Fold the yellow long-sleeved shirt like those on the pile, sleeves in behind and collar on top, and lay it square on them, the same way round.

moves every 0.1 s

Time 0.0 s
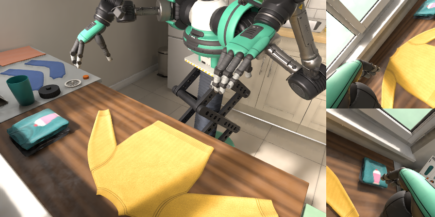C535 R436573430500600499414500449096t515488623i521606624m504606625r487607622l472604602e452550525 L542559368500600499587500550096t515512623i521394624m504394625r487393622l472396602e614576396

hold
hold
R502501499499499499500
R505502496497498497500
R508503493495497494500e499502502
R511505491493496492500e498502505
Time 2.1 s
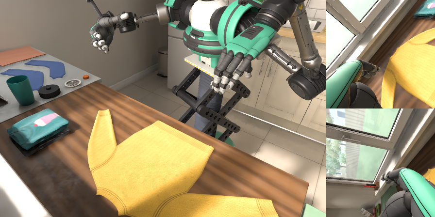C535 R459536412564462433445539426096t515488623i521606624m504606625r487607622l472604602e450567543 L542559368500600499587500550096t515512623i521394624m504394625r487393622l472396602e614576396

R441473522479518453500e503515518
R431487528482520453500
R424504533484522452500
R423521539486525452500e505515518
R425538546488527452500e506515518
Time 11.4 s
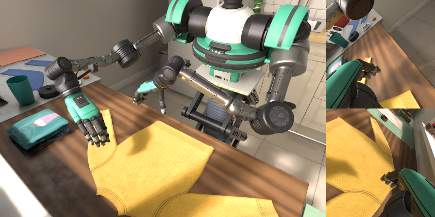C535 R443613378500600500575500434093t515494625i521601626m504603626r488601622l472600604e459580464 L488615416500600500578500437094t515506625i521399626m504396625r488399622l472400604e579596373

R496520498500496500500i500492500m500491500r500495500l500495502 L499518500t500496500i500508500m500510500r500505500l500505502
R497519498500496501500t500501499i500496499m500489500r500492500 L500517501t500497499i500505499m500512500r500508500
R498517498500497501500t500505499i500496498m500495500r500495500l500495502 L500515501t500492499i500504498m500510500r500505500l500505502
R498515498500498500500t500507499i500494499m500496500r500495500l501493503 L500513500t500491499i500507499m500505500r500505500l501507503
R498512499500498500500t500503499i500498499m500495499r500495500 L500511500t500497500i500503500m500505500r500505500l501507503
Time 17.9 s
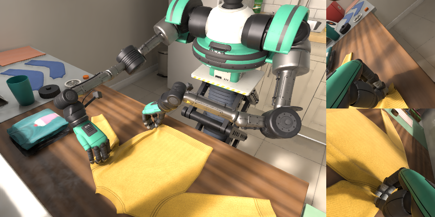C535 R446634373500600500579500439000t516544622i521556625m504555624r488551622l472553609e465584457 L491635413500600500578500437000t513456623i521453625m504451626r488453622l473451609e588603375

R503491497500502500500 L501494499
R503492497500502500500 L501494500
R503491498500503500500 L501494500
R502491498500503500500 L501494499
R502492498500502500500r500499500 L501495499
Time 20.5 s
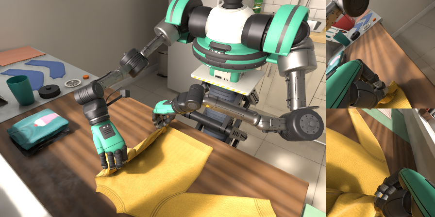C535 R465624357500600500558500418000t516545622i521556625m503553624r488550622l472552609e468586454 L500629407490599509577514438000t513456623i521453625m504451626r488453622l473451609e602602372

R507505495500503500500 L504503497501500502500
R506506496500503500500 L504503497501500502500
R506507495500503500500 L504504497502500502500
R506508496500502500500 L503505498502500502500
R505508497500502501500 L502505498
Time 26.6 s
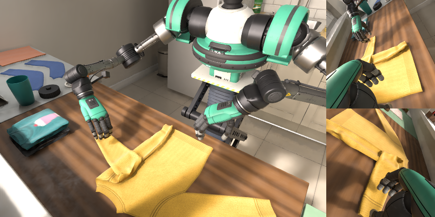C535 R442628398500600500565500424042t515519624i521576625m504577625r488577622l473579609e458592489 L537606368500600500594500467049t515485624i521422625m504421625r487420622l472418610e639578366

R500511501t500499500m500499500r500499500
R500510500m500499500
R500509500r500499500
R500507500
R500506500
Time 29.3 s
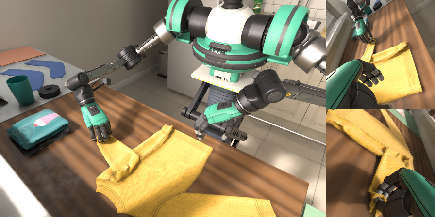C535 R442635398500600500565499424000t516544621i521558624m504557623r488558622l472560610e459594489 L537606368500600500594500467049t515485624i521422625m504421625r487420622l472418610e639578366

Rt503517492i500487496m500496499r500497500l500498500
Rt503518491m500496499
Rt503519491i499486495m500495499l500498500
Ri498485495r500498500l500498500
Rt503519491
R500502500t503520490i499484494m501495498r500498500l500498500
Rt504521490m501494498r500498500
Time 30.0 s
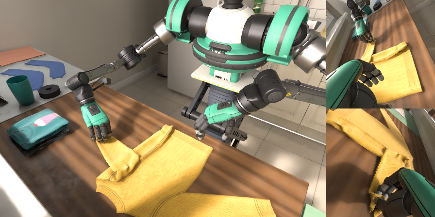C535 R442635398500600499565499424000t515545621i520557625m504555624r488553622l472555610e459594489 L537606368500600500594500467049t515485624i521422625m504421625r487420622l472418610e639578366

Rl500498500
hold
Rt504522489i500483493
hold
hold
Rr500499500
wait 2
R502493500
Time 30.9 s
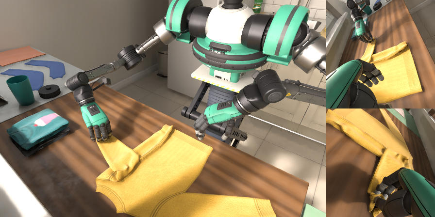C535 R442635398500600499565499424000t516545621i524557625m504554624r488551622l472554610e459594489 L537606368500600500594500467049t515485624i521422625m504421625r487420622l472418610e639578366

R503484498
R504478496500501501500m500494497
R505477496
R506478496500502500500
R507478494500503499500l500499500
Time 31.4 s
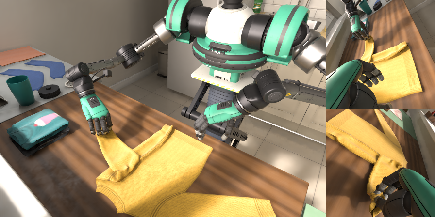C535 R445625397500600500564500423000t516546621i524557625m504554624r488551622l472554610e458592489 L537606368500600500594500467049t515485624i521422625m504421625r487420622l472418610e639578366

R509476493500503499500m501494498
R511475492500503500500
R513473490500505500500e496492495
R516472488500507500500
R518472487500508500500
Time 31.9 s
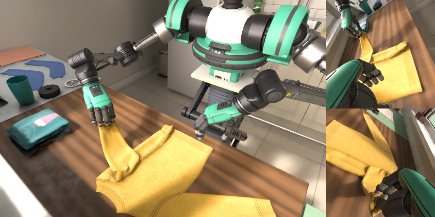C535 R451611392500600500557500418000t516546621i524557625m504554624r488551622l472553610e456588486 L537606368500600500594500467049t515485624i521422625m504421625r487420622l472418610e639578366

R520473487500508500500
R520475487500509500500
R520480487500510500500
R519485488500511500500
R518490489500511500500
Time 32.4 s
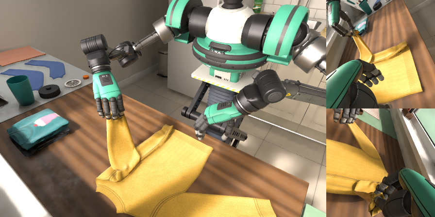C535 R462599385500600500541501409000t516546621i524557625m504554624r488551622l472553610e456587480 L537606368500600500594500467049t515485624i521422625m504421625r487420622l472418610e639578366

R520496492499512500500
R522501495499513500500
R524504499500515500500
R526506502500517500500
R527507504500518500500
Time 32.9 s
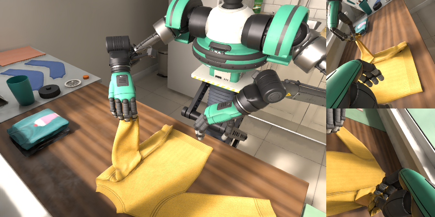C535 R474599382500600500515500401000t516546621i524557625m504554624r488551622l472553610e458590480 L537606368500600500594500467049t515485624i521422625m504421625r487420622l472418610e639578366

R527508506500517500500
R523509507500516500500
R519510508500515499500
R515511508500513500500
R512512508501512500500
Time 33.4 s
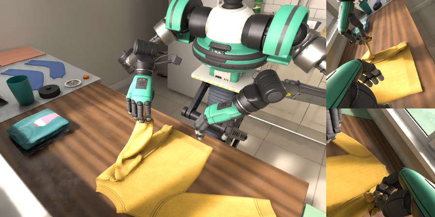C535 R486605386500600499485499401000t516546621i524557625m504554624r488551622l472553610e461595481 L537606368500600500594500467049t515485624i521422625m504421625r487420622l472418610e639578366

R510513508501511500500
R510515508500510500500
R509516507500510500500
R508518507500509500500
R508520507500509500500
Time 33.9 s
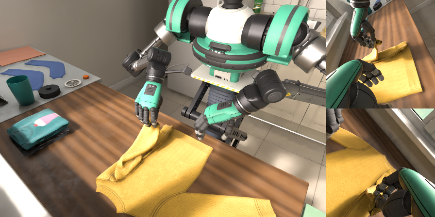C535 R491613390500600500466500406000t516546621i524557625m504554624r488551622l472553610e465600484 L537606368500600500594500467049t515485624i521422625m504421625r487420622l472418610e639578366

R507521507501508501500
R506522506501507501500
R505521505500506500500
R503513503
R501504502500501500500
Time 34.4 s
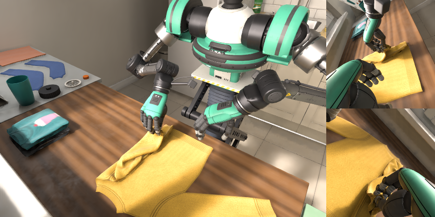C535 R494624393500600500455500411000t516546621i524557625m504554625r488551622l472553610e468604487 L537606368500600500594500467049t515485624i521422625m504421625r487420622l472418610e639578366

hold
hold
R505501501500498500500
R510502503500496500500
R511502504500496500500
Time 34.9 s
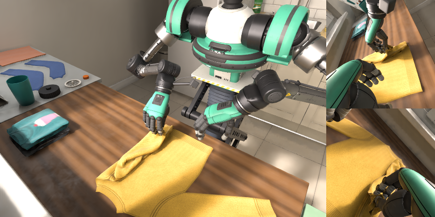C535 R496624394500600500457500410000t516546621i524557625m504554625r488551622l472553610e469605488 L537606368500600500594500467049t515485624i521422625m504421625r487420622l472418610e639578366

R510502504500497500500
R509503503500498500500
R507504502500498500500
R506504502
R505504503
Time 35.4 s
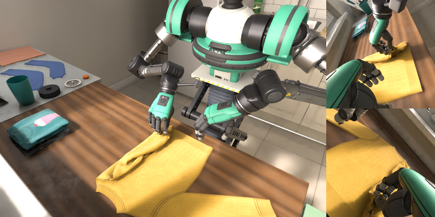C535 R500627396500600500461500408000t516546621i524557625m504554624r488551622l472553610e470606489 L537606368500600500594500467049t515485624i521422625m504421625r487420622l472418610e639578366

R504505502
R503506502
R502506502e499499503
R501506501
hold
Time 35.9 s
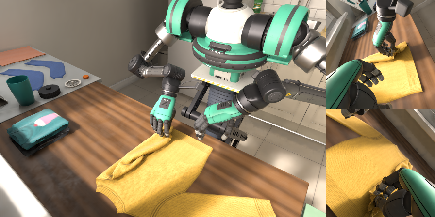C535 R501630396500600500461500408000t516546621i524557625m504554624r488551622l472553610e470606490 L537606368500600500594500467049t515485624i521422625m504421625r487420622l472418610e639578366

hold
R500500500
hold
Rt503521490 L498500498
R501500501t502514494i496487495m500496498r500501500l500502500 L492500489500502500500
R501500502t499500500i497496498m500501499r500506500l500505500 L485500479500505500500
R500500503t499489503i498502500m500505501r500507499l500508500 L481501474500506500500
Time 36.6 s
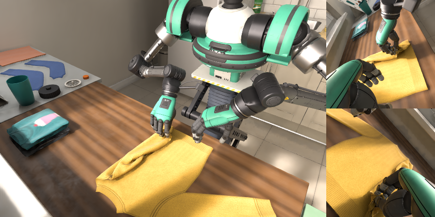C535 R502630397500600500461500408000t515546621i522557626m504555625r488553622l472555610e470606491 L534606363500600500593500464049t515485624i521422625m504421625r487420622l472418610e634581365

R500499502t500488503i499501500m500504501r500506500l500505500 L480501474499506500500
R501499502t501485502i499506500m500507500r500507500l500506500 L481501475499506500500
Rt500494501i500503500m500502500r500503500l500503500 L482501476500505500500
R501500502t500495500i500506500m500505500r500506500l500507500 L483502477500505500500
R501499502t500499500i500503500m500502500r500503500l500504500 L483502477499505500500
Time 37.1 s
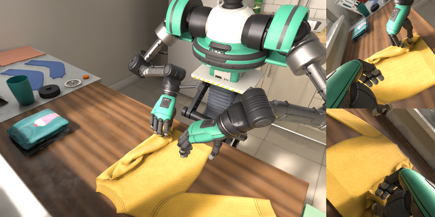C535 R502630398500600500461500408017t515531625i521562625m504562625r488562621l472564610e470606491 L524607349500600501589500454049t515485624i521422625m504421625r487420622l472418610e618584361

Rt500496500i500505500m500505500r500506500l500506500 L484502478499505500500
R501499501t500498500i500502500m500502500r500502500l500502500 L485502479499505500500
R501495501t500495500i500505500m500505500r500505500l500505500 L486502480499504500500
R502490501500499500500t500498500i500502500m500502500r500502500l501502500 L486503482499504500500
R502484500500497500500t500494500i500505500m500506500r500505500l501505500 L488503484499504500500
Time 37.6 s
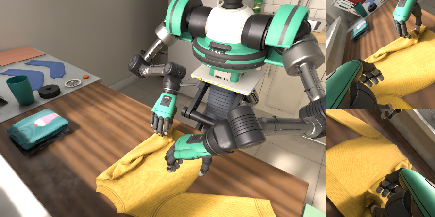C535 R503628398500600500461500408028t515526624i521569625m504568625r488569621l472571610e470606491 L515609338501600501584500446049t515485624i521422625m504421625r487420622l472418610e604583359

R502479499500496500500t500497500i500502500m500502500r500502500l500502500 L489503485499504501500
R502479499500495500500t500495500i500504500m500505500r500505500l500505499 L490503486500503501500
R502483499500494500500t500498500i500502500m500502500r500502500l500502499 L491503488500503500500
R503488498500493500500t500497500i500503500m500503500r500503500l500503500 L493503491
R505493497500491500500 L495503493499502500500
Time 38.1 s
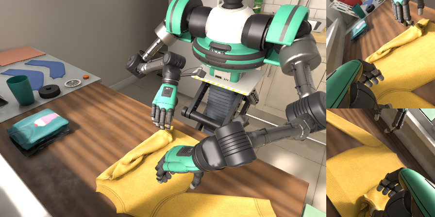C535 R504618398500600500471500404037t515521624i521573625m504573625r488574622l473576609e468604487 L510611331500600501581500441049t515485624i521422625m504421625r487420622l472418610e594580358

R508497495500489500500 L496503495499502500500
R510499494500487500500 L497503496
R513500493500485499500 L497504497500501500500
R514499491500483499500 L498504498500502500500
R514499490500483500500 L498504498
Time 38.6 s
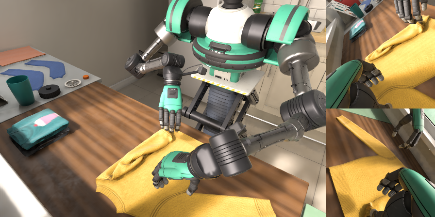C535 R510618394500600500497500400040t515520624i521574625m504574625r488575622l472577609e467602484 L508613328500600500579500439049t515485624i521422625m504421625r487420622l472418610e591579359

R515500490500483500500 L498504498
R515500491500483500500 L499504498500501500500
R515500491499483499500 L499504499
R515499490499483499500 L499504499
R515499490500484500500t500499500i500501500m500501500r500501500l500501500 L499504499500501500500
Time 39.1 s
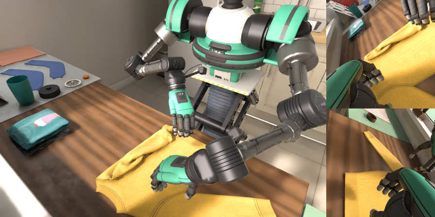C535 R518618389500600500530500405040t515520624i521574625m504574625r488575622l472577609e468601477 L508615327500600500578500438049t515485624i521422625m504421625r487420622l472418610e589579359

R516500489500484500500 L499505499
R516500489500483499500 L498506499
R515499489500483499500 L498506499499501500500
R515500490500484500500 L498506499
R515500491499485500500 L499507499500501500500
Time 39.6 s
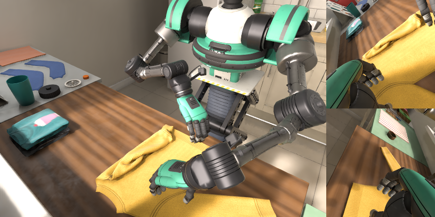C535 R526618383500600501558501419041t514519624i521575625m504575625r488576622l472578609e470599468 L506619327500600500577500436049t515485624i521422625m504421625r487420622l472418610e587579360

R515500491499486500500 L499508499
R512499492500489500500 L499508499
R509500494500491500500 L498509499500501500500
R507503496500494500500 L498509500
R506506497500496499500 L498509500
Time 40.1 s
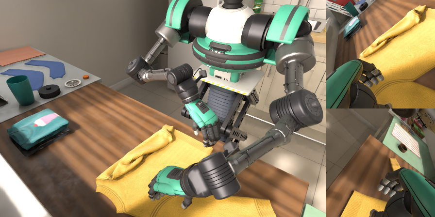C535 R532618379499600500573501432041t514519624i521575625m504575625r488576622l472578609e473598461 L506623326500600500576500435049t515485624i521422625m504421625r487420622l472418610e584580360

R505510497500496499500 L499510500
R505514497500497500500 L499509500
R504516498500497500500 L499510501
R503518498 L499510501500501500500
R502520499499498500500 L498510501
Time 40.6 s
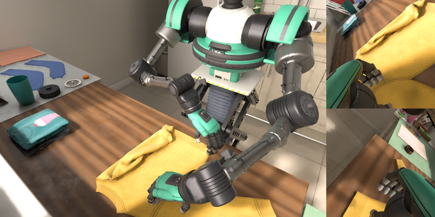C535 R535626377500600501577500436042t514519624i521575625m504575625r488576622l472578609e475600461 L505629326500600501576500435049t515485624i521422625m504421625r487420622l472418610e583581362

R502519500 L498510501
R501511500e499501502
R500503500
L501500500
hold
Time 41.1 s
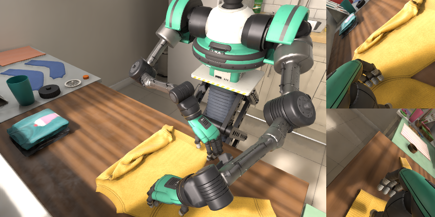C535 R535631377500600500578500437042t514519624i521575625m504575625r488576622l472578609e476601462 L505632326500600501575500434049t515485624i521422625m504421625r487420622l472418610e582582362

R500500500
R500502500 L501501499
R500504500 L501503497
R500504500 L501504497
R500504500 L502504498
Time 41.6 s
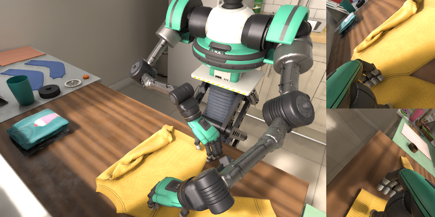C535 R535633377500600500578500437042t514519624i521575625m504575625r488576622l472578609e476601462 L505634325500600501575500434049t515485624i521422625m504421625r487420622l472418610e581582362

R500504500 L502505497
R500505500 L502505497
R500505501 L502504497
R500504500 L502506497499500500500i499499500
L502506497t500501500
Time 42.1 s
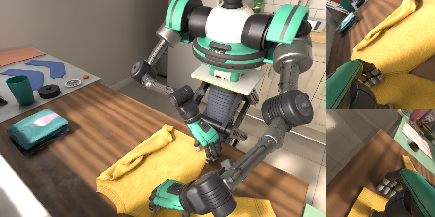C535 R535635377500600500578500437042t514519624i521575625m504575625r488576622l472578609e476602463 L506635324499600500575501434049t515485624i521421625m504421625r487420622l472418610e581581363

R500502499 Li499500500
Rt501500500
Lt499502500
Lt499503500
Rt501502500i500498500m500498500r500498500l500498500 Lt499500500i500503500m500502500r500502500l501501500
R499502500t501504500m500499500r500494500l500494500 L501506499t500496500i500502500m500501500r500505500l500505500
R499502501t500502500m500498500r500498500l500499500 L500506500t500489499i500506500m500503500
R498502501t501503500i500499500r500496500l500496500 L499506500t501478496i500511498m500505499
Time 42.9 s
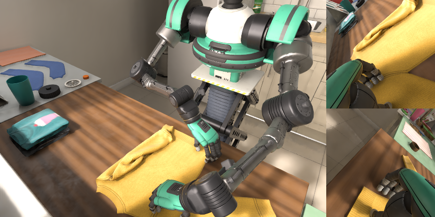C535 R535635377500600500578500437039t514520624i521573625m504574625r488572622l472574609e476602463 L506635324499600500575501434045t515482624i521421625m504421625r487424622l472423610e581581362

R498502501t501511498i500494499m500497499r500497500l500496500 L499506501t503470492i499517497m500509499r500503500l500502500
R498502501t501504500i500495500m500496500l500497500 L499505501t502476492i499516497m500509498r500504500l501504500
R499502501t500503500i500496500m500496500r500497500l500497500 L499505500t501487496i500512498m500508499r500506500l501506500
R499501501t500501501i500497501m500496501 L499504500t500498500m500506500r500507500l500507500
R498502501t500502501i500496500m500496500r500496500l500496500 L499503501t499503503i500503500m500504501r500507500l500507500
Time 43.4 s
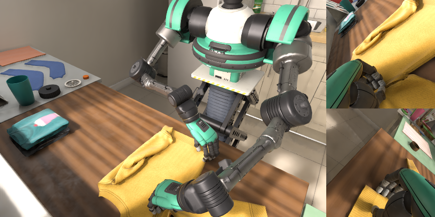C535 R534635378500600500578500437026t515527624i521568625m504569625r488567622l472569609e475602464 L504635325499600500575501434000t517452617i521440622m504434622r488432622l473429610e580582363

R498502501i500496500m500495500 L499503501t499504503i500501501r500505500l500506499
R498502501t500503501i500495500m500495500r500495500l500495500 L499503501i500501501m500502501r500504500l500504499
R498502501t500504500m500495500 L499504501r500503500l500503500
R498502501t501508498i500496499m500498499r500494500l500494500 L499504502t500499500i500501500m500502501r500503500l500502500
R498503501t502520493i500489496m501494498r500494500l500494500 L499504502t500496499i500502500m500502501r500503500l500503500
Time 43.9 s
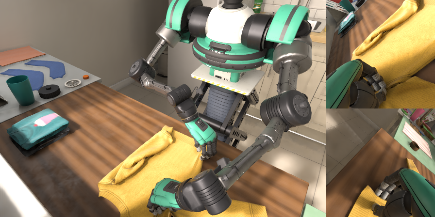C535 R533635379500600500578500437014t515532624i521561625m504562625r488561622l472563610e475602464 L504635326500600500575500434000t516456620i521443622m504439623r488438622l472437609e580582363

R498502501t504528488i499485494m501492497 L498504501t501493498i500503500m500502501
R498501502t503523490i499488495 L498504502t501488495i500506499m500503500r500502500l500502500
R498501502i499488496 L499504502t502486494i499508498m500503500r500502500l500502500
R498501501m500494498r500499500l501499500 L499504502t502485493i499509497m500504499r500502500l500502500
R498501501t503520491i500486495m500493498r500498500l501498500 L498504502t503485493r500502500l500502500
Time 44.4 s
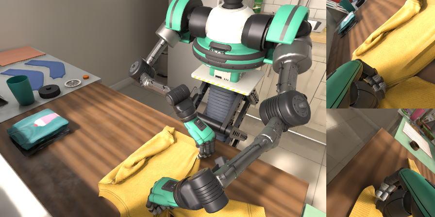C535 R532635379500600499578500437000t515543621i520557624m504559624r488556622l472558610e474602466 L503635327500600500575500434000t515452619i520445623m504444623r488442622l472440609e579582363

Ri500485494m500492497r500497500l500498500 L498504502t503485492i500510496m500503499r500503500l500503500
Rt503521490m500492497l500498500 L498504502t503484492
Ri498484494m500491497r500498500l500498500 Li499511496
Rt503521490 Lm500503500
Ll500501500
Rt504522489i500483493m501491496r500498500l500499500 Lt504484492i500512496r500501500
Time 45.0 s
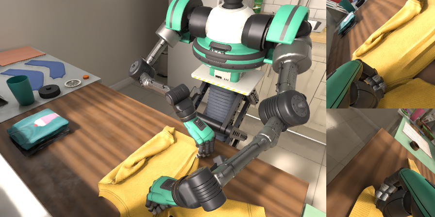C535 R532635380500600499578499437000t515543622i520557625m503558625r488553622l472555610e474602466 L502635327500600500575500434000t514451619i520445623m504446623r488445622l472443609e579582363

Rt504523489 Lm501503499l500501500
Lr500501500
R499502500 Lt504483492i498512495m500504499r500501500l500501500
Rl500499500 Lr500501500
Li499513495
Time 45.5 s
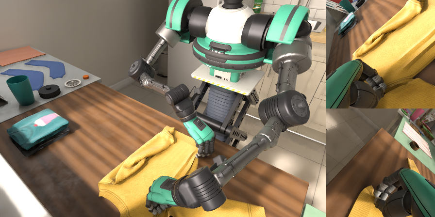C535 R532635380500600499578499437000t516543622i523557625m504558625r488552622l472553610e474602466 L502635327500600500575500434000t514451620i520445624m504448623r488447622l472445609e579582363

R499500500 L499501501500499500500t504482491r500501500l500501500
R498497500 L498498502500498500500r500501500e504499498
R498495501 L497495502500497500500i498515494m501504498r500502500l501502500e505498497
R499494501i497483493 L497492502500497500500t504483491
R500494501r500499500 L498491503
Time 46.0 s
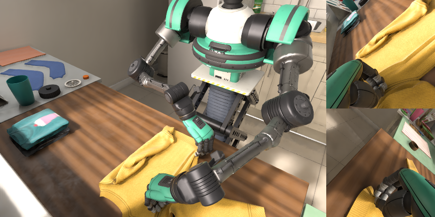C535 R531633380500600500578500437000t516544622i522557625m504554624r488551622l472553610e473601466 L500633328500600500578500437000t515449620i521444625m504447624r488449622l473447609e581582363

R499494501 L498491503500498500500
R499494501t503523489 L497491502500497500500t500509505i500501501m500499502r500502500l500502500
R500495501 L498492502t500508505i500504501m500502502r500500499
R500497501i498482493m501494498 L499495502500499500500t500506503i499506500r500499500l500499500
Rl500499500 Lt501494498i499508497m500503499r500499500l500499500
